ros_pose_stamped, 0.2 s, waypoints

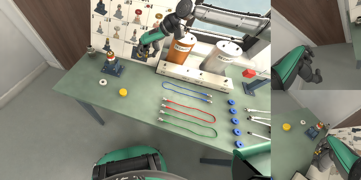R 564 -145 92, 0 0 -100, 32 95 0, 3, tips 18 33 107, 18 58 108, 6 45 64, -10 43 57, -22 42 52. L 501 463 210, 0 -1 -100, -100 -8 1, 29, tips 16 -16 107, 16 -77 107, 6 -43 74, -10 -40 66, -22 -39 60. Base. Camera 184 -11 420, 52 -13 -84, -17 -98 5
right_pose: {position: {x: 0.5637, y: -0.1450, z: 0.0915}, orientation: {x: 0.164, y: 0.986, z: 0.000, w: 0.001}}
right_gripper: {position: 0.0030}
right_thumb: {thumb_x: 0.0177, thumb_y: 0.0332, thumb_z: 0.1066}
right_index: {index_x: 0.0184, index_y: 0.0576, index_z: 0.1083}
right_middle: {middle_x: 0.0063, middle_y: 0.0448, middle_z: 0.0645}
right_ring: {ring_x: -0.0104, ring_y: 0.0427, ring_z: 0.0572}
right_little: {little_x: -0.0221, little_y: 0.0416, little_z: 0.0521}
left_pose: {position: {x: 0.5015, y: 0.4633, z: 0.2103}, orientation: {x: 0.736, y: -0.677, z: 0.001, w: 0.004}}
left_gripper: {position: 0.0292}
left_thumb: {thumb_x: 0.0160, thumb_y: -0.0162, thumb_z: 0.1069}
left_index: {index_x: 0.0160, index_y: -0.0773, index_z: 0.1073}
left_middle: {middle_x: 0.0064, middle_y: -0.0435, middle_z: 0.0743}
left_ring: {ring_x: -0.0096, ring_y: -0.0401, ring_z: 0.0662}
left_little: {little_x: -0.0216, little_y: -0.0386, little_z: 0.0597}
base: {forward: 0.0000, left: 0.0000, turn_left: 0.000}

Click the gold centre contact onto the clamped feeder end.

right_pose: {position: {x: 0.5619, y: -0.1478, z: 0.0926}, orientation: {x: 0.164, y: 0.986, z: 0.002, w: 0.002}}
right_gripper: {position: 0.0000}
right_thumb: {thumb_x: 0.0176, thumb_y: 0.0352, thumb_z: 0.1055}
right_index: {index_x: 0.0193, index_y: 0.0536, index_z: 0.1062}
right_middle: {middle_x: 0.0063, middle_y: 0.0438, middle_z: 0.0665}
right_ring: {ring_x: -0.0104, ring_y: 0.0417, ring_z: 0.0592}
right_little: {little_x: -0.0211, little_y: 0.0406, little_z: 0.0531}
left_pose: {position: {x: 0.4994, y: 0.4604, z: 0.2132}, orientation: {x: 0.736, y: -0.677, z: 0.000, w: 0.001}}
left_gripper: {position: 0.0295}
left_thumb: {thumb_x: 0.0159, thumb_y: -0.0157, thumb_z: 0.1069}
left_index: {index_x: 0.0159, index_y: -0.0774, index_z: 0.1073}
left_middle: {middle_x: 0.0064, middle_y: -0.0435, middle_z: 0.0744}
left_ring: {ring_x: -0.0096, ring_y: -0.0400, ring_z: 0.0658}
left_little: {little_x: -0.0215, little_y: -0.0386, little_z: 0.0598}
base: {forward: 0.0069, left: 0.0112, turn_left: 0.000}
